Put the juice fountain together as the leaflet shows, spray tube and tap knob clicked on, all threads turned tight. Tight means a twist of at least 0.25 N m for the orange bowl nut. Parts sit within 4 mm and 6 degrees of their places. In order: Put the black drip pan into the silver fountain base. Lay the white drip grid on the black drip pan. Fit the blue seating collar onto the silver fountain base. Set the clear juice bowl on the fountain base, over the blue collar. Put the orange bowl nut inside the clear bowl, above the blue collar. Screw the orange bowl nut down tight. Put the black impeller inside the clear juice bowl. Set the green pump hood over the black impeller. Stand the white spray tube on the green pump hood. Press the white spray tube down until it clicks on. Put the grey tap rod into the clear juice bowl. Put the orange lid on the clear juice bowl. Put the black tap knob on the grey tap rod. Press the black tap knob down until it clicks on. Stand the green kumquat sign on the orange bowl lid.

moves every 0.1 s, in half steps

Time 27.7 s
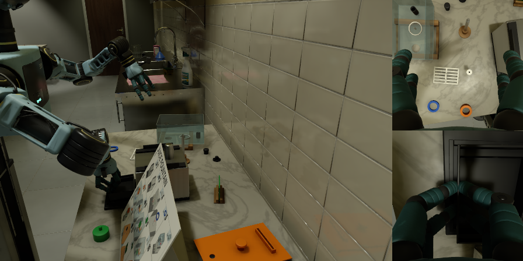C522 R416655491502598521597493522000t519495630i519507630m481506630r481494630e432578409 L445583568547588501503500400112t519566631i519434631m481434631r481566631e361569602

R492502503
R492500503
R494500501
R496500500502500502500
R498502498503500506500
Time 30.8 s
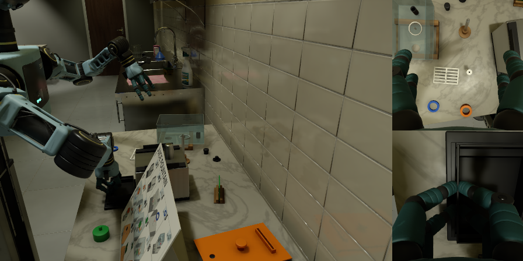C522 R416656492493597525597501522000t519494629i519507629m481506630r481494630e431578406 L445583568547588501503500400112t519566631i519434631m481434631r481566631e361569602

Rt500498500i500503500m500502500r500498500
Rt500496500i500505500m500504500r500496500
Rt500494500i500506500m500505500r500495500
Rt500483501i500517501m500517500r500483501
Ri500514501r500479501
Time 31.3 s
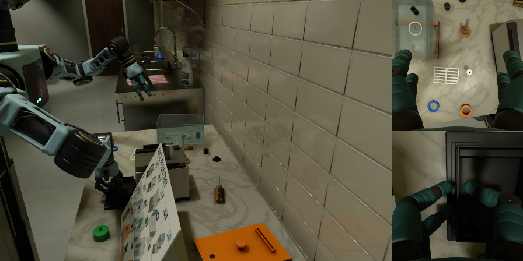C522 R416656492493597525597501522020t519482630i519518630m481517630r481483630e431578406 L445583568547588501503499400112t519566631i519434631m481434631r481566631e361569602

Rm500512501r500485501
Rr500494500
Ri500501500r500501500
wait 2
R500488498 L496518502500500502500t500489500i500511500m500511500r500489500
R500474498 L491540505500500504500t500488500i500512500m500512500r500488500
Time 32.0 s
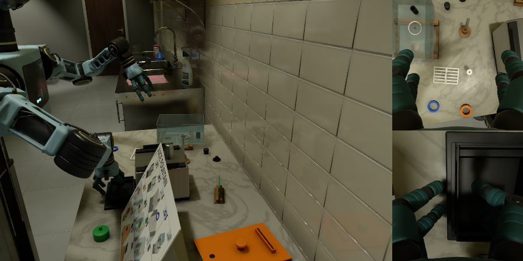C522 R416656492493596525597501522034t519475631i519525631m481525631r481475631e431578406 L445583568547588501503499400112t519564631i519436631m481436631r481564631e360569602

R501458494 L487572513501502508500t500489500i500511500m500511500r500489500
R501446490500502500500 L480600518501504510500t500489500i500511500m500511500r500489500
R512428479500508500500 L477620524501504514500t500489500i500511500m500511500r500489500
R526410466502516498500 L475630526500504516500t500489500i500511500m500511500r500489500
R541398456504528498500 L475634526500504518500t500489500i500511500m500511500r500489500
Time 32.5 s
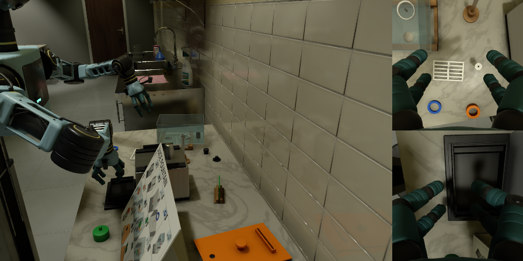C522 R419641488495596527599500517034t519475631i519525631m481525631r481475631e432572401 L441607572539592500500499400072t519543631i519455631m481455631r481545631e352570603

R554394449504538496500 L475634526502506520500t500489500i500511500m500511500r500489500
R564396444504548496500 L475636524502506520500t500489500i500511500m500511500r500489500e489534487
R569400441507554495500 L475634526502506520500t500488500i500511500m500511500r500489500e496540481
R571406437507558495500 L475632524502504518500t500488500i500512500m500512500r500488500
R573410433507562495500 L477622524501504514500t500494500i500512500m500512500r500488500
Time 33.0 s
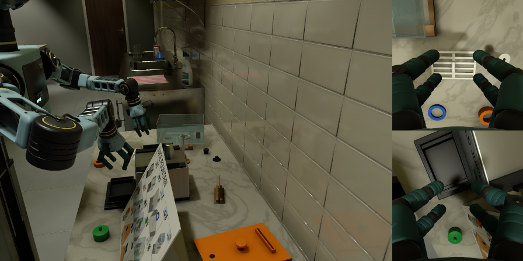C522 R433620477508595530598497481034t519475631i519525631m481525631r481475631e428561385 L436635578525597499497500400038t519525632i519471632m481471632r481529632e349576600

R576412430509564495500 L480598518501502510500t500494499i500506499m500506499r500494499
R576416426509566495500 L485572512501502506500i500506499m500506499r500494499
R577418422509566493500 L491540507t500491497i500512496m500512496r500488496
R577422420509566493500 Lt500499500i500503500m500503500r500497500
R575426417509564493500 L498504500t500491498i500514496m500514496r500486496
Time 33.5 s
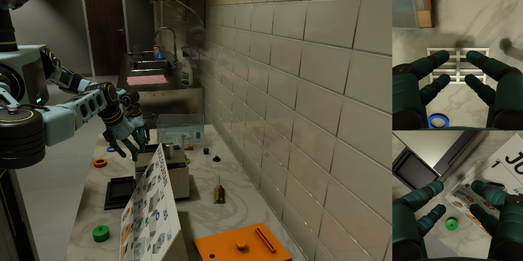C522 R448605463524593529582497442034t519475631i519525631m481525631r481475631e418552372 L434647580521598499495500400020t519518630i519482630m481482630r481518630e349580598

R575428415509562493500 Lt500503502i500497502m500497502r500503502
R574430411509560493500 Lt500503501
R574432411509556493500 Li500493502m500493502r500507502
R571438413507550495500
R567442421507542495500
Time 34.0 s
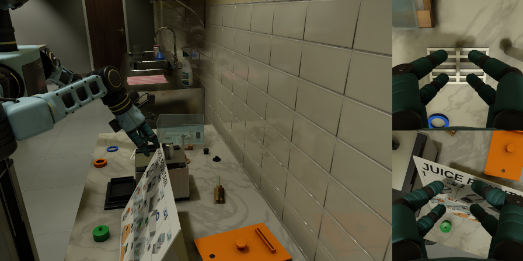C522 R466589443540589521548499412034t519475631i519525631m481525631r481475631e408547364 L434648580521598499495500400025t519521631i519479631m481479631r481521631e349580598

R555454437504530496500
R541466456502520496500
R523480474
R511490489
R502496496
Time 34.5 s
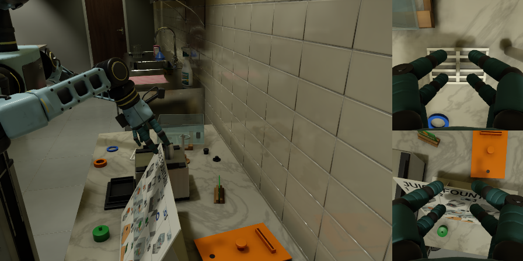C522 R473584435544588517537500407034t519475631i519525631m481525631r481475631e406546363 L434647580521598499495500400026t519521631i519479631m481479631r481521631e349580598

hold
hold
L496516500
L494532499500498502500
L494548499
L496552500
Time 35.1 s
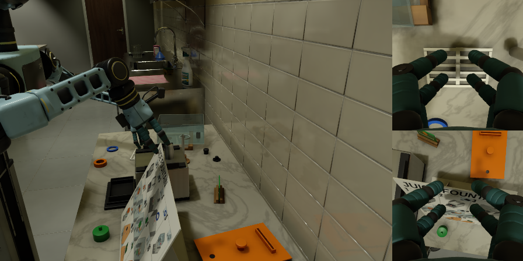C522 R473583435544588517537500407034t519475631i519525631m481525631r481475631e406546363 L434653580520598499496500400026t519521631i519479631m481479631r481521631e349581597

L496550498
L496542500
L498528498
L498514500
L498504500
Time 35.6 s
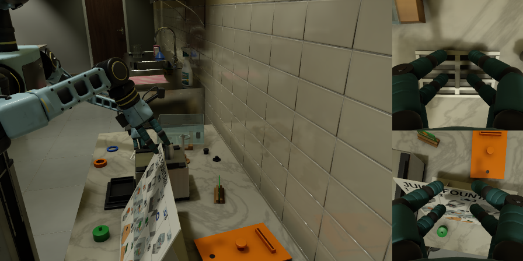C522 R473583435544588517537500407034t519475631i519525631m481525631r481475631e406546363 L433660580520598499496500400026t519521631i519479631m481479631r481521631e350585595

hold
hold
Lm500508500r500492500
Lm500513499r500487499
Lm500513498r500487498
Lm500511498r500489498
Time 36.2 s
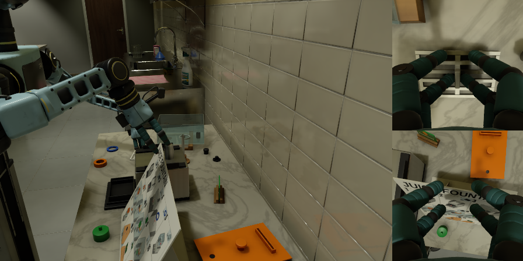C522 R473583435544588517537500407034t519475631i519525631m481525631r481475631e406546363 L433660580520598499496500400026t519521631i519479631m481489630r481511630e350585595

Lm500508498r500492498
Lm500512496r500488496
Lm500515495r500485495
Lm500516494r500484494
Lm500517492r500482492
Lm500519491r500481491
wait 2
L496488500
L492476499
L478458498
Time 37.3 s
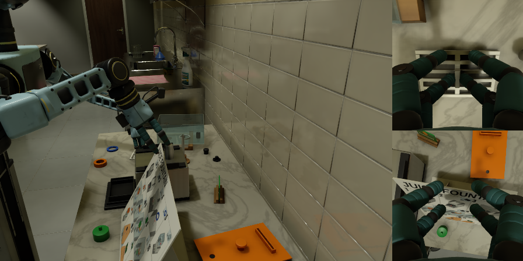C522 R473584435544588517537500407034t519475631i519525631m481525631r481475631e406546363 L433658580520598499496500400026t519521631i519479631m481491631r481509631e350584596

L461448490
L445440466
L440440437
L448448406e481488506
L460460385
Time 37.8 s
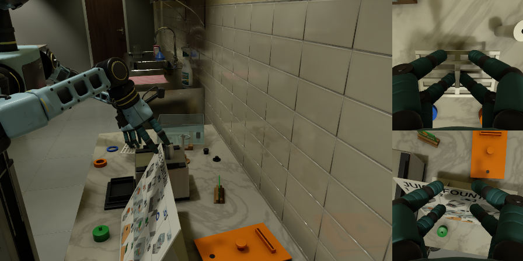C522 R473583435544588517537500407034t519475631i519525631m481525631r481475631e406546363 L424647572521598500496501400026t519521631i519479631m481491631r481509631e344575600

L473472373498498500500
L484478368498494500500
L490482366498490500500
L496482367500488500500
L500484365500486500500
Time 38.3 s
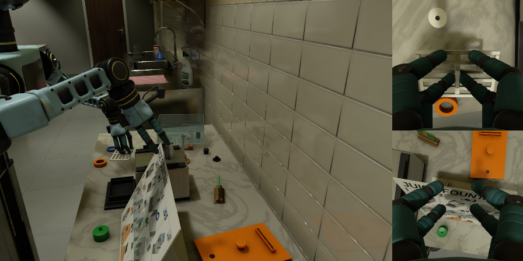C522 R473583435544588517537500407034t519475631i519525631m481525631r481475631e406546363 L420643545521598500501500400026t519521631i519479631m481491631r481509631e349589592

L504484364500486502500e575572421
L508486364498484502500e594550427
L512488365498484500500e610530433
L518494367498484500500e616514432
L523500372498486500500e618500428
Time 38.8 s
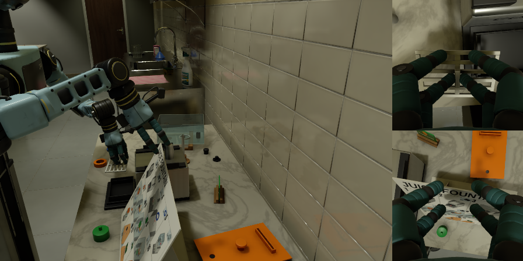C522 R473584435544588517537500407034t519475631i519525631m481525631r481475631e406546363 L422640516520598502512500401026t519521631i519479631m481491631r481509631e368600576

L533512381500486500500e614488427
L537522395500490500500e606478433
L536528421498492500500e584472448
L529526449e560474468
L517518476e534482485
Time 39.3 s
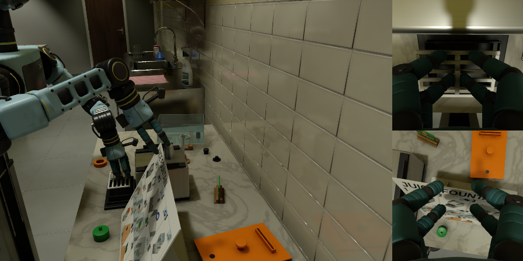C522 R473584435544588517537500407034t519475631i519525631m481525631r481475631e406546363 L430644496520598505520501402026t519521631i519479631m481491631r481509631e388596563

L507508493498500500500
hold
hold
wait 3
L498500502
L498500504
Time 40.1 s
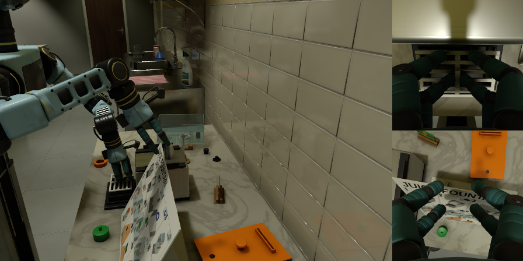C522 R473584435544588517537500407034t519475631i519525631m481525631r481475631e406546363 L431646495520598504520500402026t519521631i519479631m481491631r481509631e390595563

hold
hold
hold
L498502502501500506500
L498502504505498513500e517488492
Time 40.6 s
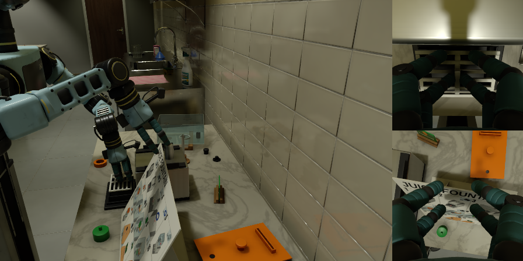C522 R473584435544588517537500407034t519475631i519525631m481525631r481475631e406546363 L431646495519598504520500402026t519521631i519479631m481491631r481509631e390595563

L497504506506498519500e527480489
L495504506508498521500
L497510506
L498516504
L500516500
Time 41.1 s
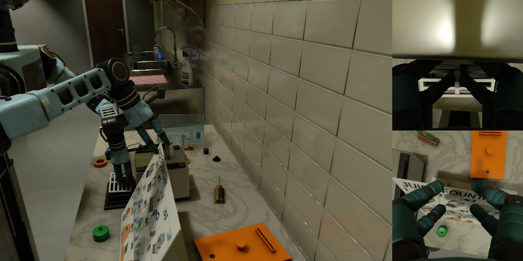C522 R473584435544588517537500407034t519475631i519525631m481525631r481475631e406546363 L430648496508599508520507402026t519521631i519479631m481491631r481509631e394593561

L502510496500500502500
L507504495
L509502495500500500500
L506502497498500498500
L500502500499500494500
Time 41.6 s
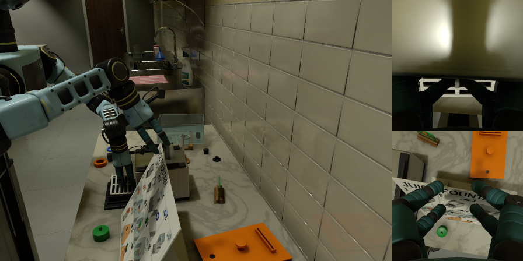C522 R473584435544588517537500407034t519475631i519525631m481525631r481475631e406546363 L432650495507599508520506402026t519521631i519479631m481491631r481509631e394593559

L496504502497500492500
L494506503495500487500
L494506503495500487500
L494506503495500485500
L494508501495500487500
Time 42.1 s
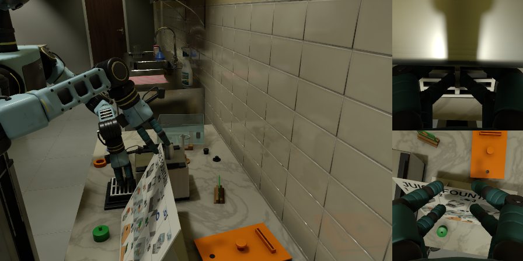C522 R473584435544588517537500407034t519475631i519525631m481525631r481475631e406546363 L431651495515599506521502402026t519521631i519479631m481491631r481509631e392593562

L492508503495500487500
L494506501
hold
hold
L498500502
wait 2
Lm500503499r500497499
Lm500499500r500501500
Lt500502500i500498500m500498500r500502500
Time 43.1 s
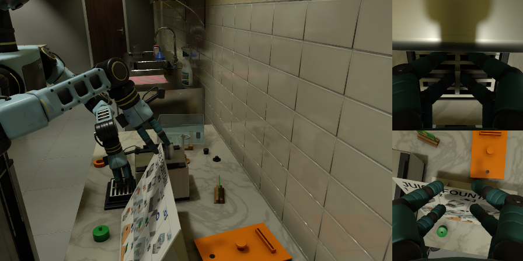C522 R473584435544588517537500407034t519475631i519525631m481525631r481475631e406546363 L431652495520598504521499402026t519521631i519479631m481489632r481511632e391594564

Lt500505500i500495500m500496500r500504500
Lt500506500i500494500m500488499r500512499
Lt500502500i500498500m500486499r500514499
Lt500499500r500511499
Lm500495500r500505500
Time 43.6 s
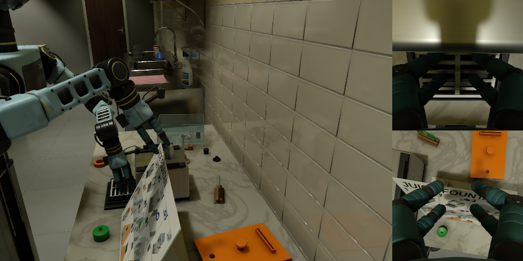C522 R473584435544588517537500407034t519475631i519525631m481525631r481475631e406546363 L431652495520598504521499402034t519525631i519475631m481476631r481524631e391594564

Li500501500
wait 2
L498486502t500512500i500488500m500488500r500512500
L498470504
L492456515
L487450533500502502500t500504500
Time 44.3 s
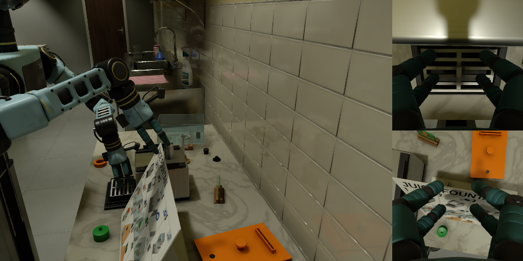C522 R473584435544588517537500407034t519475631i519525631m481525631r481475631e406546363 L430647496520598504521499402055t519536631i519465631m481465631r481535631e391593565

L475458564
L464468595501504506500
L458482616501504506500
L455492626499506508500
L454502630499506508500
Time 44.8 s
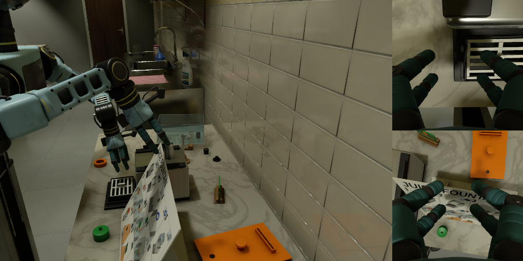C522 R473584435544588517537500407034t519475631i519525631m481525631r481475631e406546363 L423642517517599502518499402057t519536631i519464631m481464631r481536631e383587582

L454506630499508510500
L454508630501508510500
L452508630501508510500
L452508630501508510500
L450510630499508510500
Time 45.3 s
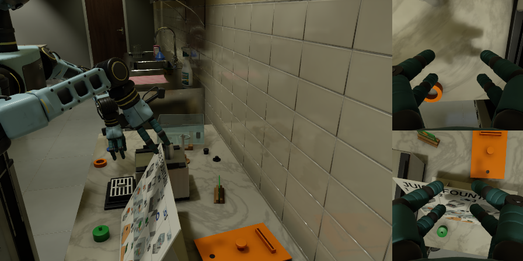C522 R473584435544588517537500407034t519475631i519525631m481525631r481475631e406546363 L414644544510599501512500401057t519536631i519463631m481464631r481536631e363573600

L450510628499508510500
L448510627499506508500
L449510625501506508500
L445510625501506508500
L445512625501506506500
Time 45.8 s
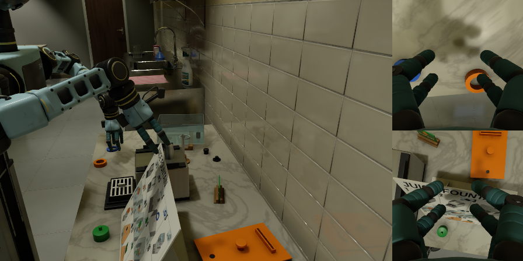C522 R473583435544588517537500407034t519475631i519525631m481525631r481475631e406546363 L403646570504600500507500400057t519536631i519463631m481464631r481536631e346556607

L443514623499506506500
L442516617499506506500
L443516607501506506500
L453514586502504504500
L465512561
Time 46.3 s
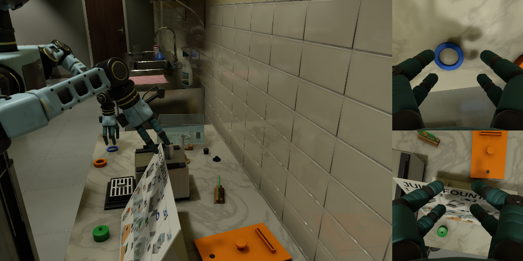C522 R473583435544588517537500407034t519475631i519525631m481525631r481475631e406546363 L392650592501600500503500400057t519536631i519463631m481464631r481536631e336545606

L478506534
hold
hold
L498500500
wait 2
L498516498
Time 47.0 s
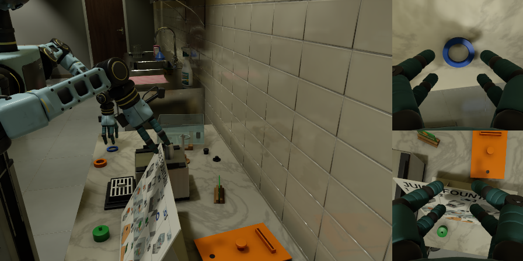C522 R473583435544588517537500407034t519475631i519525631m481525631r481475631e406546363 L390651595500600500503500400057t519536631i519463631m481464631r481536631e335543606

L498532496
L498548496500502500500
L498554498
L498550498
L498542500500500500500
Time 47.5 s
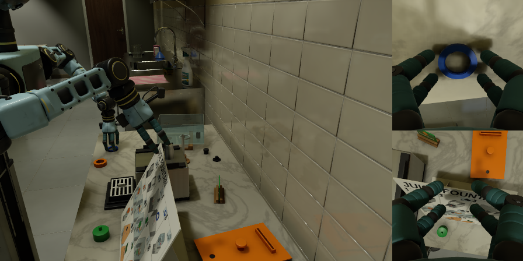C522 R473583435544588517537500407034t519475631i519525631m481525631r481475631e406546363 L390660595500600500502500400057t519536631i519463631m481464631r481536631e338549607

L498526500
L498512500
L498504498
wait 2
Lt500495500i500505500m500505500r500495500
hold
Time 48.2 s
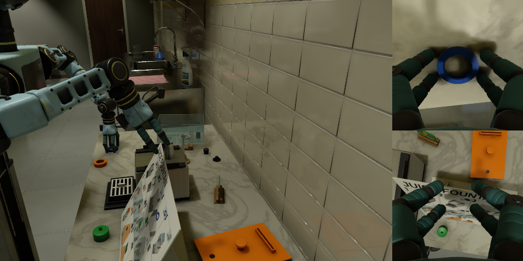C522 R473584435544588517537500407034t519475631i519525631m481525631r481475631e406546363 L390662595500600500502500400056t519536631i519463631m481463631r481536631e339551607

hold
Lt500495500i500505500m500505500r500495500
Lt500495500i500505500m500505500r500495500
Lt500495500i500505500m500505500r500495500
Lt500495500i500505500m500505500r500495500
Lt500495500i500505500m500505500r500495500
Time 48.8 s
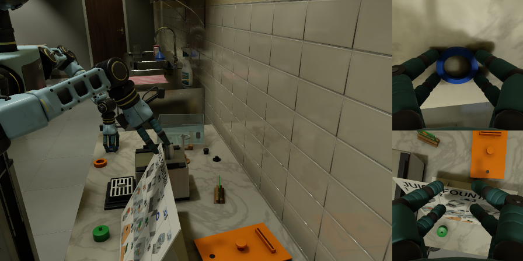C522 R473584435544588517537500407034t519475631i519525631m481525631r481475631e406546363 L390662595500600500502500400044t519529631i519469631m481468631r481531631e339551607

Lt500495500i500505500m500505500r500495500
Lt500498499i500503499m500503499r500497499
Lt500495499i500507499m500508499r500493499
hold
Li500507499m500507499r500493499
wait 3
L498506500
hold
hold
L498488500
L500474496
L509454487
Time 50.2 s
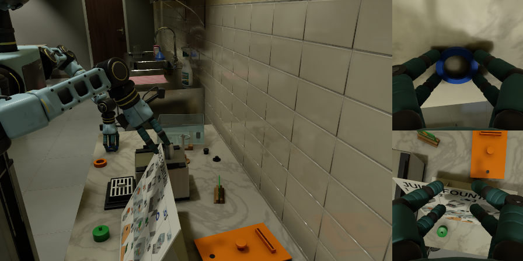C522 R473584436544588517537500407034t519475631i519525631m481525631r481475631e406546363 L390661595500600500502500400041t519528631i519470631m481469631r481529631e339550607

L523438470
L545430450
L565428432
L579430422
L585432416500498500500
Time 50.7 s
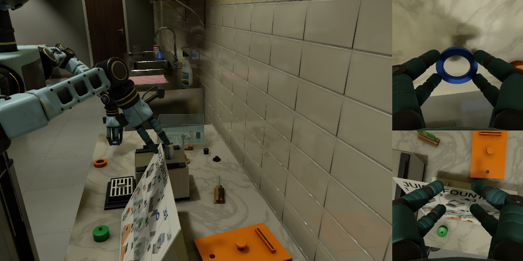C522 R473583435544588517537500407034t519475631i519525631m481525631r481475631e406546363 L400647585500600500502500400041t519528631i519470631m481469631r481529631e340550607

L587434415500496500500
L588434413
L586436412500494498500
L586436412500494498500
L586438412500492498500
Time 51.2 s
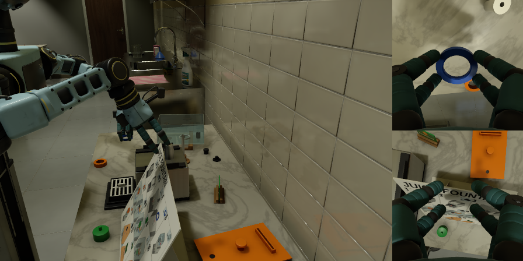C522 R473583435544588517537500407034t519475631i519525631m481525631r481475631e406546363 L419634567500600500506500400041t519527631i519470631m481469631r481529631e355561605

L586438410e606544467
L586440410500494500500e613536458
L586440408500492500500
L586442408500492498500
L584442406500492498500
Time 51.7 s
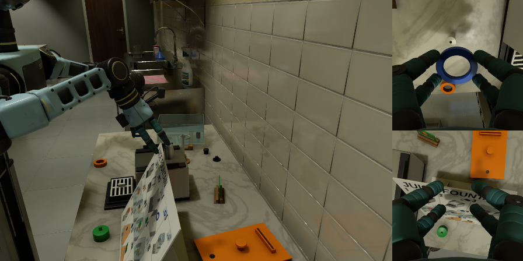C522 R473583435544588517537499407034t519475631i519525631m481525631r481475631e406546363 L437622548500600500511500401041t519527631i519470631m481469631r481529631e378569596

L584444406500492498500
L584448404
L585452402498494500500
L583456400498494500500
L581464396498494500500
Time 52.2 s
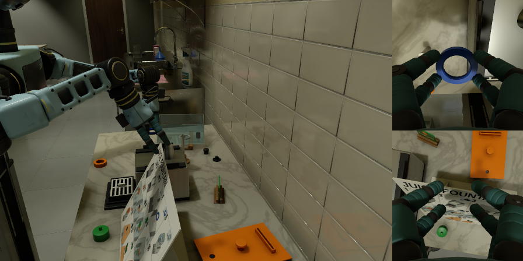C522 R473584435544588517537499407034t519475631i519525631m481525631r481475631e406546363 L456611528499600500516500401041t519527631i519470631m481469631r481529631e400569579

L579474394500494498500
L573488395
L565502402500496496500
L549514421
L532518443
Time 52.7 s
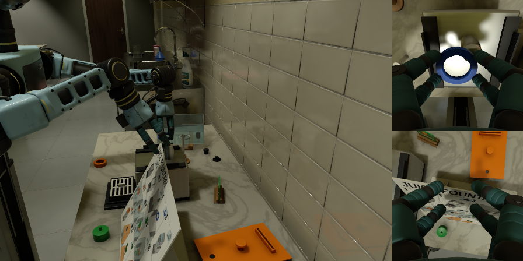C522 R473584435544588517537500407034t519475631i519525631m481525631r481475631e406546363 L471609507499600501519501402041t519527631i519470631m481469631r481529631e413564556

L515516469
L505510488498500498500
hold
hold
hold
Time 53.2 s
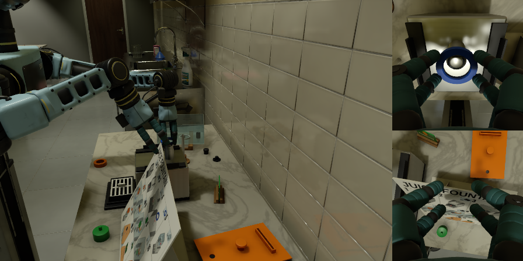C522 R473584435544588517537500407034t519475631i519525631m481525631r481475631e406546363 L473611503500600500519500402041t519527631i519470631m481469631r481529631e414563551

L502510504
L505522507500500498500
L506532505
L502538504
L498540502
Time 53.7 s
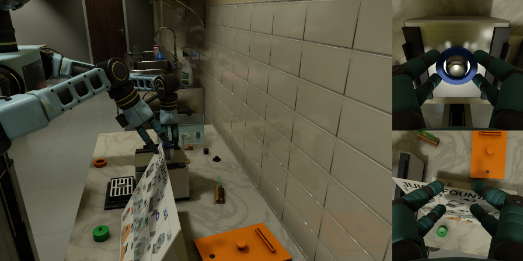C522 R473584435544588517537500407034t519475631i519525631m481525631r481475631e406546363 L474615503500600500519500402039t519526631i519472631m481469631r481529631e414565551

L498542502
L500546502
L502546502t500497500i500504500m500509499r500493499
L498546502i500503500m500507499r500494499
L496540500t500496499i500503500
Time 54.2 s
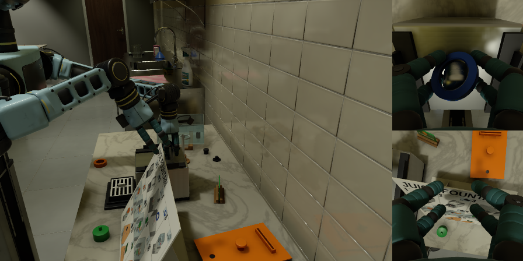C522 R473584435544588517537500407034t519475631i519525631m481525631r481475631e406546363 L474624503500600500519500402028t519522630i519478630m481476630r481522630e413568549

Lt500497500i500503500m500505500r500496500
L496510502t500497500i500504500m500505500r500496500
Lt500497500
L498502502m500504499r500496499
Lm500504499
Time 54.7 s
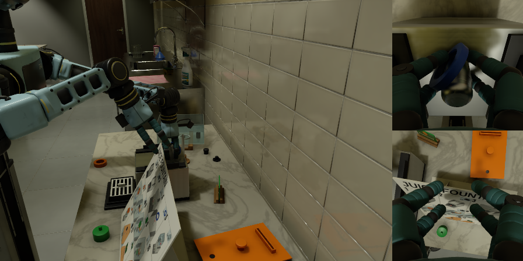C522 R473583435544588517537500407034t519475631i519525631m481525631r481475631e406546363 L474627503501600500519500402021t519518630i519481630m481479630r481520630e413569549

hold
L498500502
hold
hold
Li500502499
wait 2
Lt500499500i500502500
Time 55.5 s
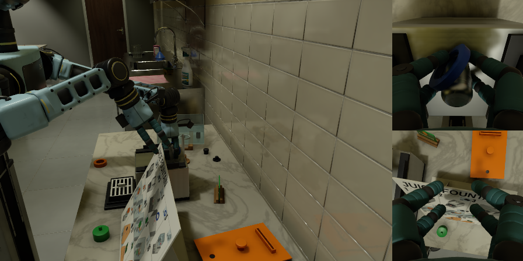C522 R473584435544588517537500407034t519475631i519525631m481525631r481475631e406546363 L474627503501600500519500402020t519518630i519482629m481479630r481520630e412569549

hold
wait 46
Lt500502500i500501500m500502500r500498500
Lt500511501i500491501m500493501r500507501
Lt500523502i500479502m500481502r500520502
Lt500526501i500473502m500476501r500525501
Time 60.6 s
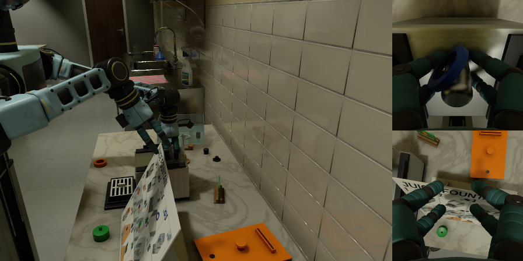C522 R473584435544588517537500407034t519475631i519525631m481525631r481475631e406546363 L474627503500600500519500402036t519527631i519475631m481473631r481526631e412569549

Li500479500
Lm500488499r500514499
Lm500495499r500506499
Lr500502500
hold
